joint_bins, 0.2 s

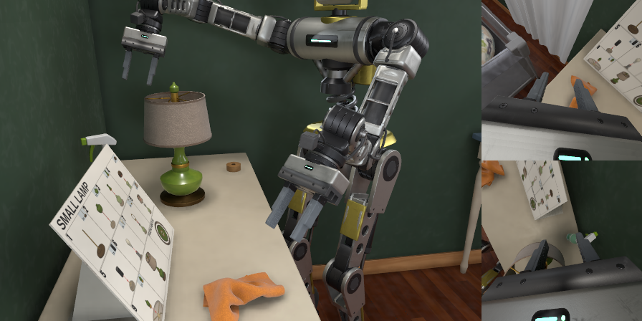R joints 117 44 -109 85 100 -70 161, 574 -230 412, 38 12 -92, 79 -55 26, 54. L joints 33 1 26 90 5 -82 155, 593 365 225, 68 1 -73, 2 -100 0, 50. Torso joints 458. Base. Camera 1020 807 570, -57 -75 -34, -79 61 -2

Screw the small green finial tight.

122 122 127 123 116 146 136 126 128 128 128 128 128 128 128 117 128 128 128 128
